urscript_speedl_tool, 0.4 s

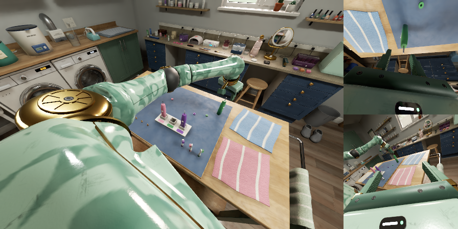R 420 353 -153, 7 4 100, 97 23 -8, 110. L 322 421 514, 31 93 21, -53 -1 85, 50. Base. Camera 600, 0 75 66, 100 0 0

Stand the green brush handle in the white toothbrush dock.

speedl(in_tool([0.000, 0.000, 0.000, 0.00, 0.00, 0.00]), a=5) # right
rq_move(0) # right
speedl(in_tool([0.022, 0.012, 0.061, -0.01, 0.00, -0.04]), a=5) # left
rq_move(139) # left
set_base([0.000, 0.000, 0.000])
